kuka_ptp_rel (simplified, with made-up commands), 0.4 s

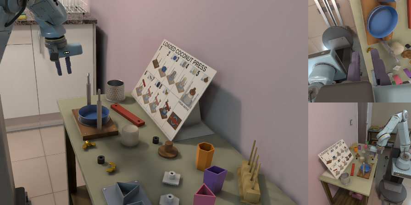R joints -73 -21 -103 114 -49 71 -37, 334 -295 218, 0 -12 -99, 2 -99 12, 20. Torso joints 438. Camera -684 -166 612, 81 -39 -44, -39 -92 8

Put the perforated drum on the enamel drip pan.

PTP_REL {A1 -16.41, A2 -11.87, A3 -10.82, A4 -19.40, A5 -9.97, A6 13.04, A7 -5.24}
